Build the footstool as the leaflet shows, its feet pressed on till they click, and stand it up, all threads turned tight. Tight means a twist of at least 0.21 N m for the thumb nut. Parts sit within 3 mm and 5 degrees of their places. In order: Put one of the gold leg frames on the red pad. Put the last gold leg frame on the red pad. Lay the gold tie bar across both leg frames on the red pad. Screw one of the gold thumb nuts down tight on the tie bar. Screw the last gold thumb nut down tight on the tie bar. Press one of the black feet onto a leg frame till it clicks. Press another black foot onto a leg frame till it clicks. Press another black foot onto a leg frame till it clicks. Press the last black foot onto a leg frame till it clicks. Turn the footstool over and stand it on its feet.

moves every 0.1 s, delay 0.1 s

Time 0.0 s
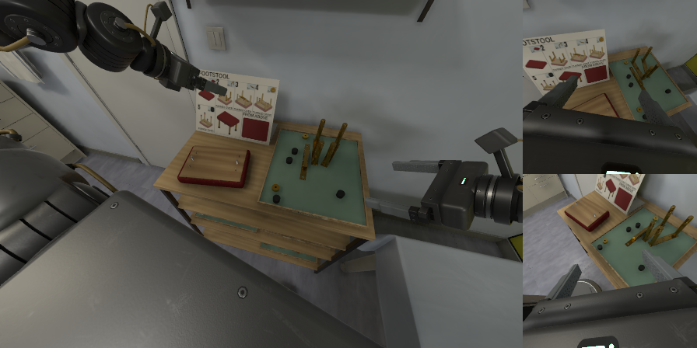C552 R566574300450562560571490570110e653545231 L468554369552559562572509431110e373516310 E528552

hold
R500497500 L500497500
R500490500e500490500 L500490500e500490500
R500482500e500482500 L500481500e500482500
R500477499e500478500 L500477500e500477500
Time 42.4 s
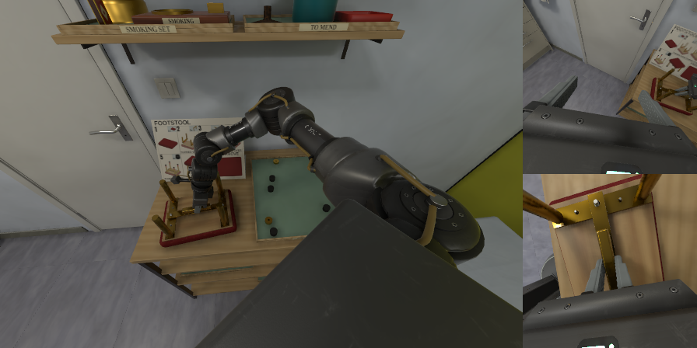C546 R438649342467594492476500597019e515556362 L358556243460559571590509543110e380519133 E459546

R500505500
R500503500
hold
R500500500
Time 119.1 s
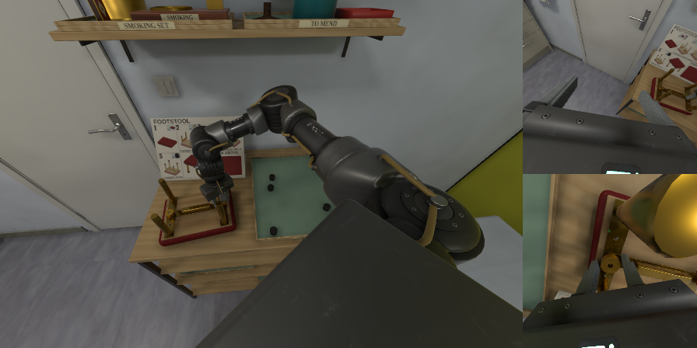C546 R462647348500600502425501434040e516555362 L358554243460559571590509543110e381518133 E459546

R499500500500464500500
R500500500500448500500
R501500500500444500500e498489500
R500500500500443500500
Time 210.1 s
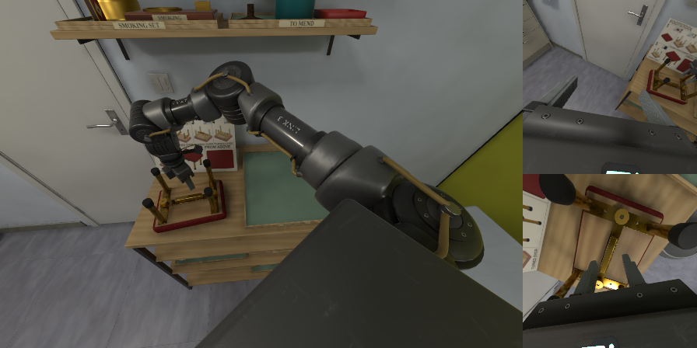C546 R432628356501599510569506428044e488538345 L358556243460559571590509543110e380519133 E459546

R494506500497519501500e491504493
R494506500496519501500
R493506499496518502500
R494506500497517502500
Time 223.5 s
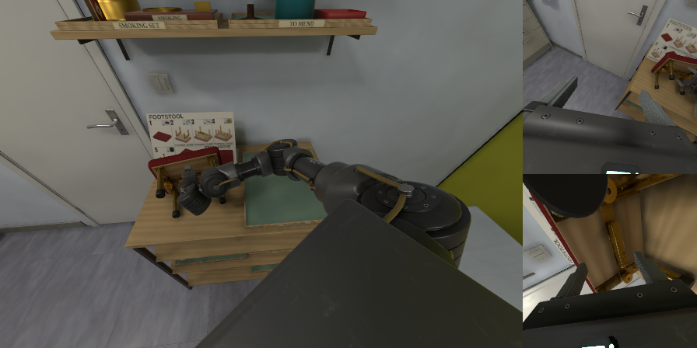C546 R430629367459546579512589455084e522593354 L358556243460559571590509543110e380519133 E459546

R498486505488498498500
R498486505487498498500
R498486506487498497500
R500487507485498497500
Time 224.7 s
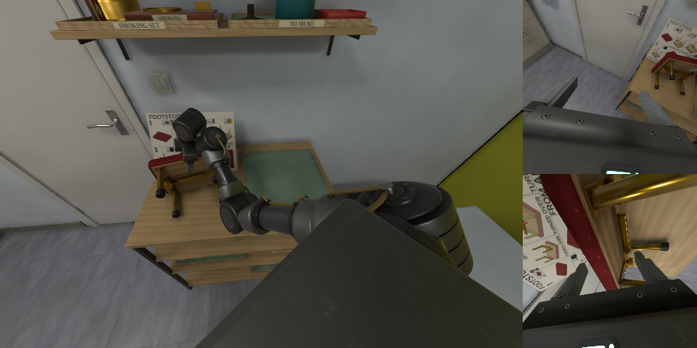C546 R428614379463589525529537412084e486609316 L358556243460559571590509543110e380519133 E459546

R497493514483497497500
R498494513485498497500
R499495510489498497500
R499497506493499498500
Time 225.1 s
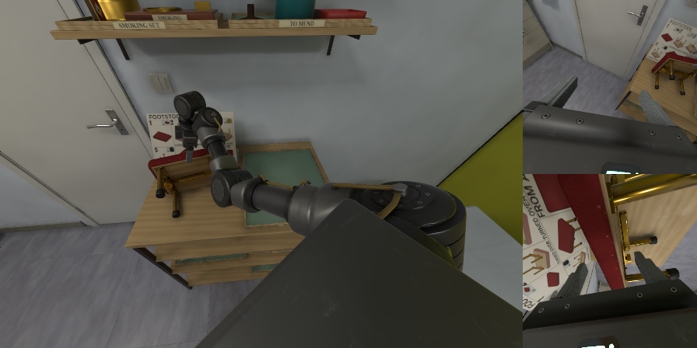C546 R427612385467594501535513407084e482593327 L358556243460559571590509543110e380519133 E459546

R499498503
hold
hold
hold
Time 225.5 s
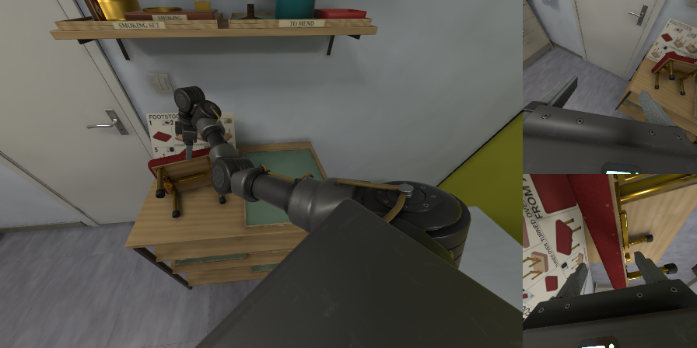C546 R426611386469595494536506407084e483587331 L358556243460559571590509543110e380519133 E459546

hold
R499504499
R497510498
R495517497
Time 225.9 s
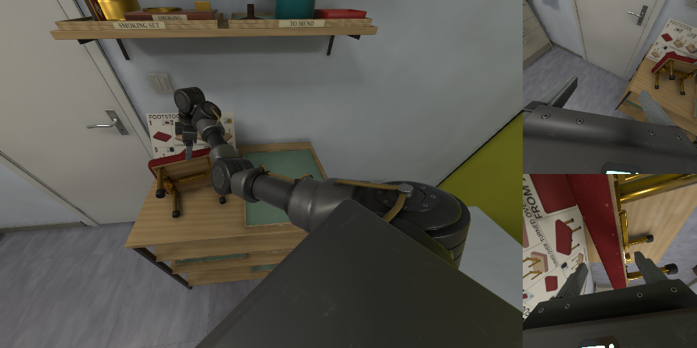C546 R426612386469595495536506407084e483588331 L358556243460559571590509543110e380519133 E459546

R493523497
R491526497
R491528498
R492526499
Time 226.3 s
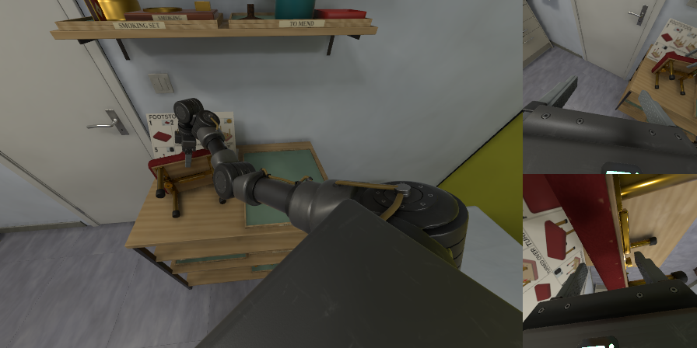C546 R423622385469595494536506407084e484591330 L358556243460559571590509543110e380519133 E459546

R493524499
R494518499
R496512499
hold
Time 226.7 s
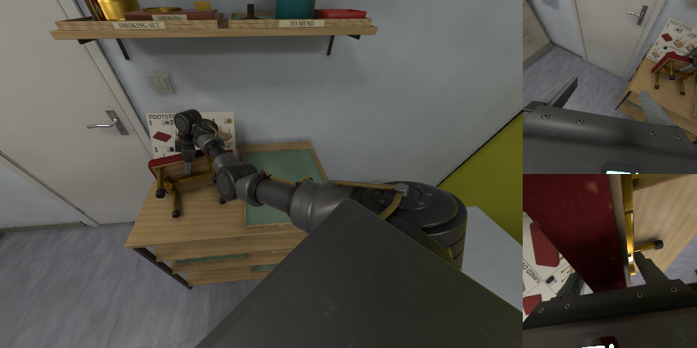C546 R420630384469595495536506407084e486593330 L358556243460559571590509543110e380519133 E459546

hold
hold
R500500500500500500460
R500500500500500500460
R500500500500500500460
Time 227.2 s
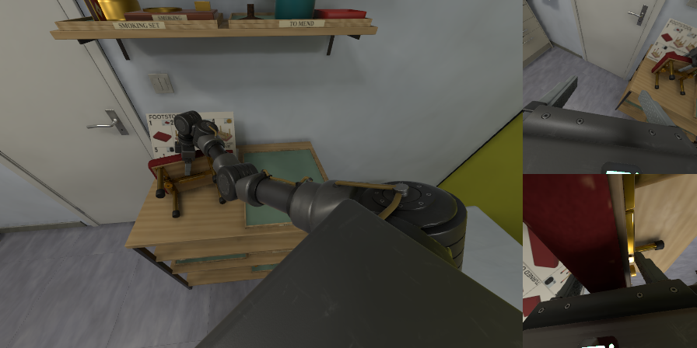C546 R420631384469595495536506407084e486593330 L358556243460559571590509543110e380519133 E459546

hold
R500500500499500500460
R500500500500500500460
R501500500500500500490
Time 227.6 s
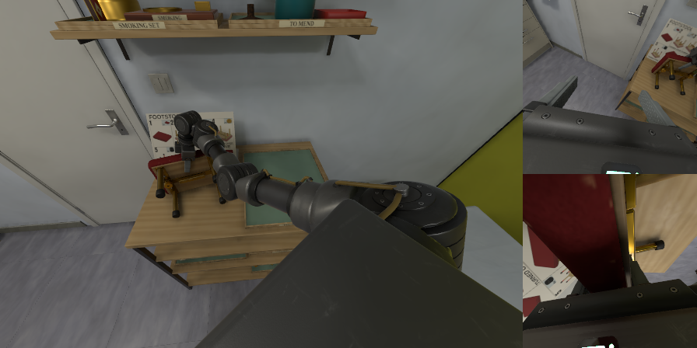C546 R420631384469595494536506407050e486593331 L358556243460559571590509543110e380519133 E459546

R500500500500500500490
R500500500500500500490
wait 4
R500497500
R500494500
R500487499501500501500
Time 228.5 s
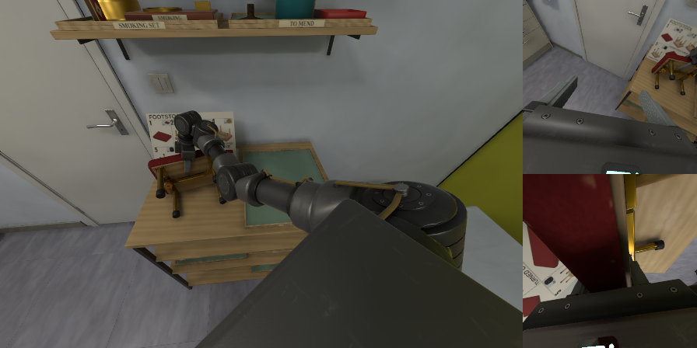C546 R420631384469595494536506407050e486593330 L358556243460559571590509543110e380519133 E459546

R500480498504500502500
R499473496508500503500
R500467493510500504500
R499468491513499505500
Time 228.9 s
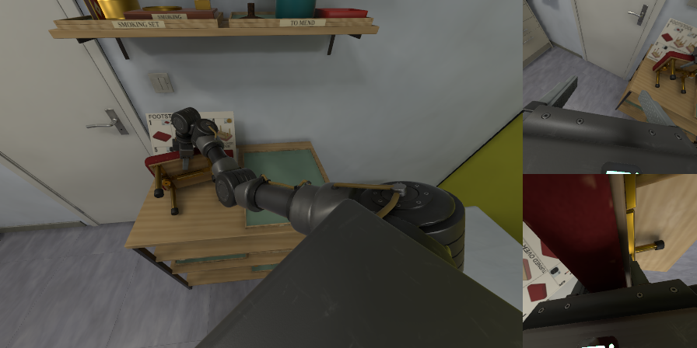C546 R419625383466594503536516408050e485596327 L358556243460559570590509543110e381519132 E459546

R499472490515499506500
R498477490516499507500
R498478490517499507500
R498480490517499507500
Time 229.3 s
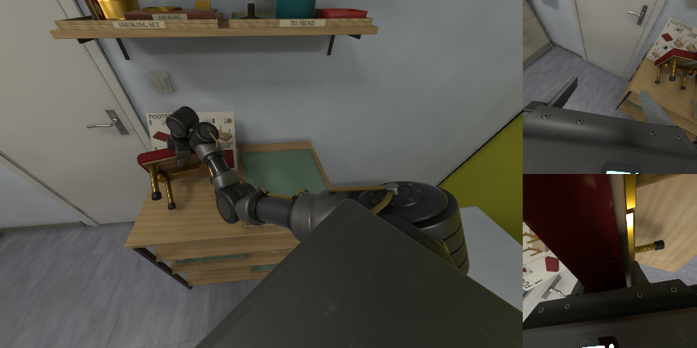C546 R418616380457587523534540415050e486604319 L358556243460559570590509543110e381519132 E459546

R499483489517499507500
R498485489517499507500
R498487489518499507500
R498490489518499507500
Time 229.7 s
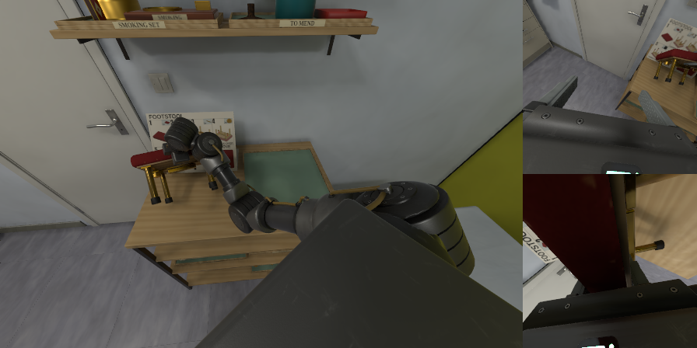C546 R417611376449574544529563428050e494614318 L358556243460559571590509543110e381519133 E459546

R498492489518499507500
R498495488517498507500
R498496488517498507500e548480549
R498499488516498506500e539468549
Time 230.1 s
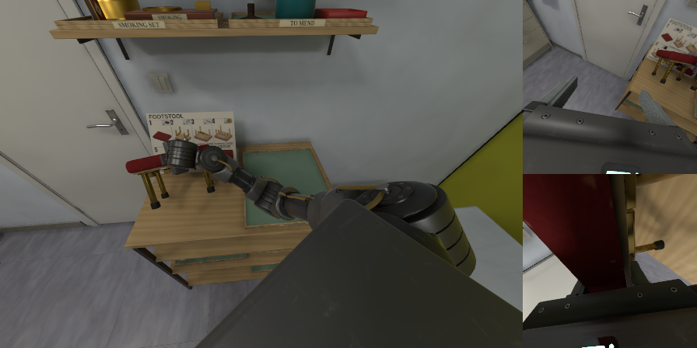C546 R415610372441555559522581446050e512617331 L358556243460559571590509543110e381519132 E459546

R498500490515499505500e524460544
R499501491514499505500e511456537
R500502492514499505500
R501504493513499504500
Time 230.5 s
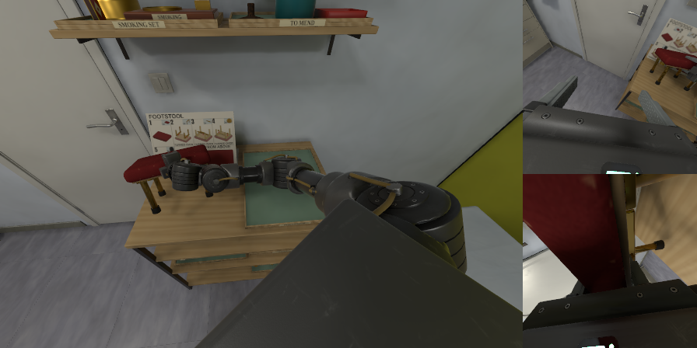C546 R414612367436538567515591463050e523602348 L358556243460559570590509543110e381519132 E459546

R501506493513500504500
R500507492514500505500
R500509492516500506500
R499510492517500506500
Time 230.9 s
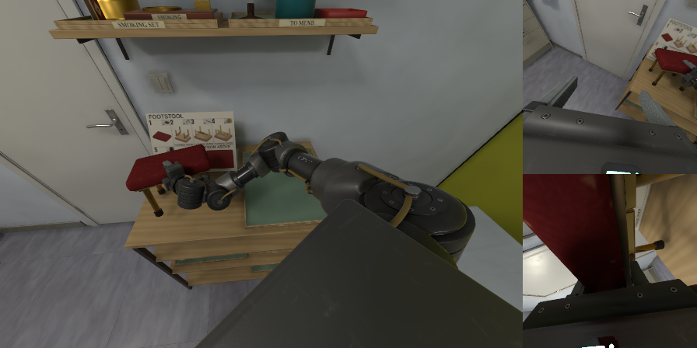C546 R414617364433521572509597479050e515586354 L358556243460559570590509543110e381519132 E459546

R498510491515500506500
R496509488511498506500e485532476
R498506491508499505500e514554479
R503501499506501503500e523550485
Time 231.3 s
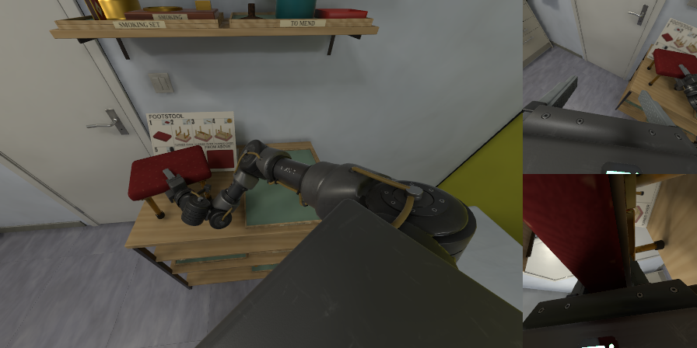C546 R413622360431505572502600495050e502587346 L358556243460559570590509543110e381519133 E459546

hold
hold
hold
hold
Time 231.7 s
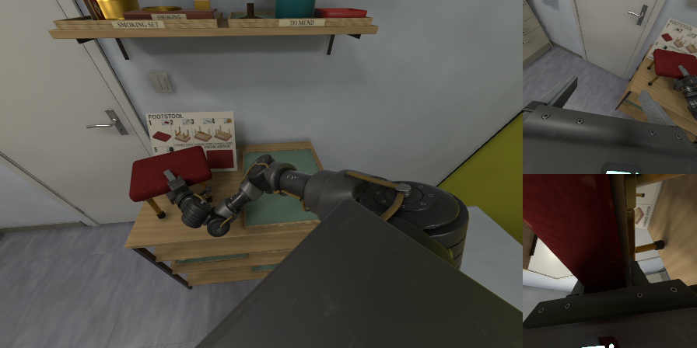C546 R413623361432503573501600497050e507599343 L358556243460559570590509543110e381519132 E459546

hold
hold
hold
R501498500e501506496
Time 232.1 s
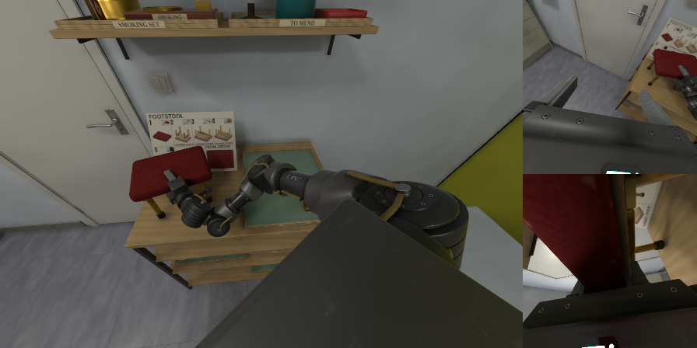C546 R413623361432503573501600497050e508600343 L358556243460559570590509543110e381519132 E459546

R500499499e503509495
R501501499e503511494
R501501499e502510494
R501502500e503510494
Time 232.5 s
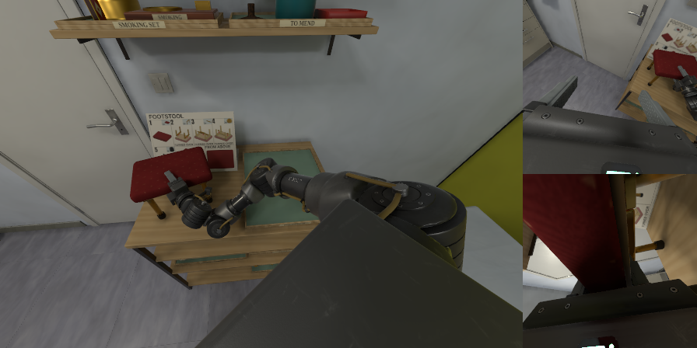C546 R413625361432503573501600498050e509602342 L358556243460559570590509543110e381519132 E459546

R501500500e503509494
R501501499e503509494
R501503499e503509495
R501504499e503509495
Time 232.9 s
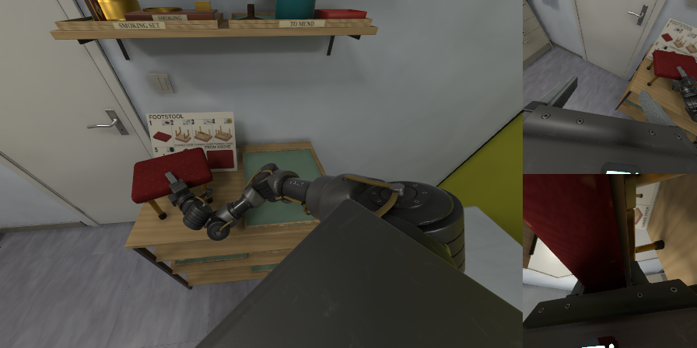C546 R413626362432500573500600500050e511606340 L358556243460559571590509543110e380519133 E459546

R500498500e500500500
Re499497501
R500498500
hold
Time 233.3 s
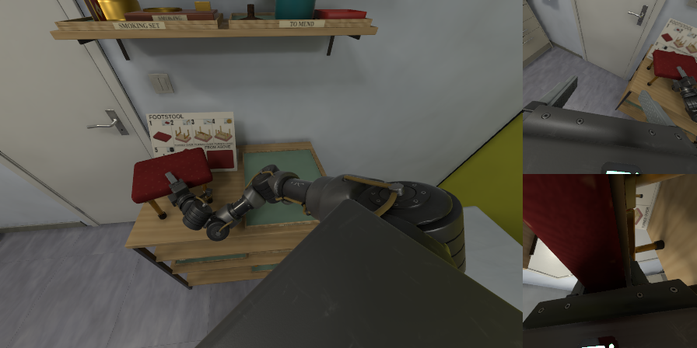C546 R413626361432500574500600500050e511607340 L358556243460559571590509543110e380519133 E459546

hold
hold
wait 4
R501497500500500500526
R501499500
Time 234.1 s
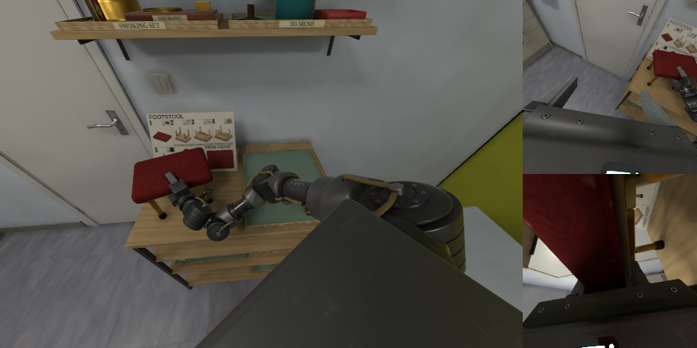C546 R413626362432500574500600500050e511607340 L358556243460559571590509543110e380519133 E459546

hold
hold
R500502499
R503502496
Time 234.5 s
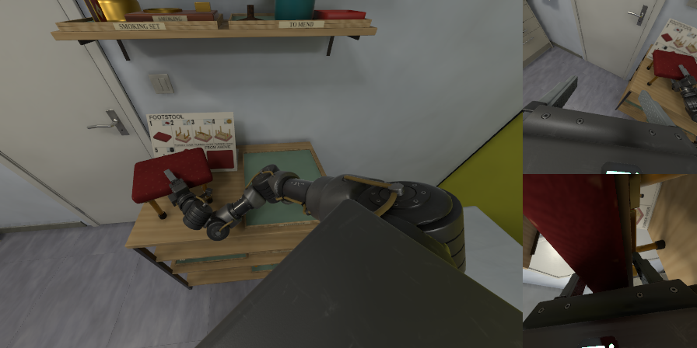C546 R413626362432500574500600500076e511607340 L358556243460559571590509543110e380519133 E459546

R508501491e507511495
R516500482e514520490
R524500474e520529483
R528500468e527538474
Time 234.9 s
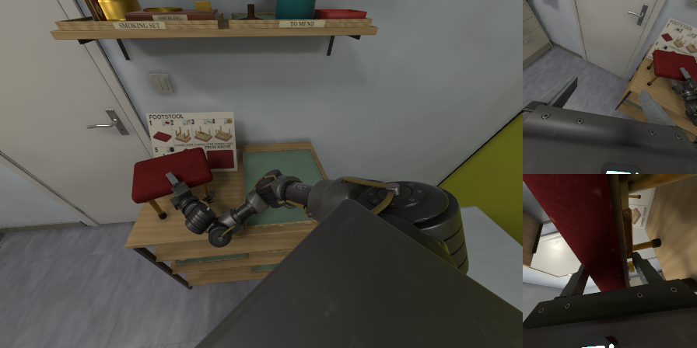C546 R417626357432501573500600499076e514611338 L358556243460559571590509543110e380519133 E459546

R531501466e533544466
R531496468e532541463
R529490470e529534463
R524486475e522525468
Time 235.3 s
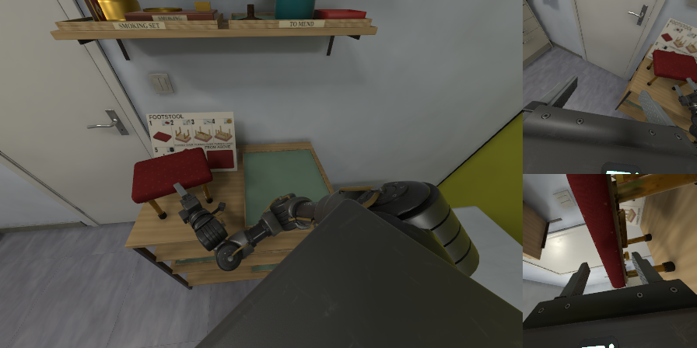C546 R430625344432501573501600499076e525627326 L358556243460559571590509543110e380519133 E459546

R518485481e515518474
R510488488e507511483
R504493495
hold
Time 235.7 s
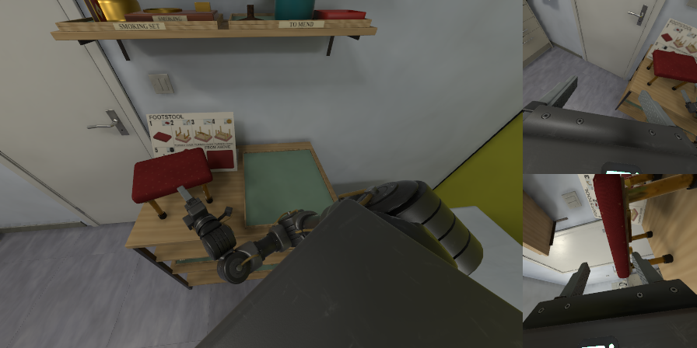C546 R436620337432501573500600499076e532635316 L358556243460559571590509543110e380519133 E459546

hold
hold
hold
hold
